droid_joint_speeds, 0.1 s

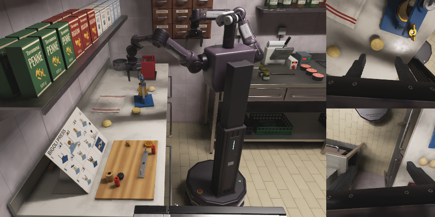R joints 149 -9 -118 72 -77 67 164, 439 74 430, 0 0 -100, 0 100 0, 110. L joints 12 132 -33 99 -66 38 -85, 312 590 275, 1 0 -100, 8 -100 0, 61. Torso joints 828. Base. Camera -1294 823 973, 83 -23 -51, -28 -96 -2

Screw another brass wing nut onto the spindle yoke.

[0.00, 0.01, 0.00, 0.01, 0.00, 0.00, 0.00, 0.00, 0.43, -0.10, -0.71, -0.22, 0.03, -0.11, 0.47, 0.44, 0.000, 0.000, 0.000, 0.00]
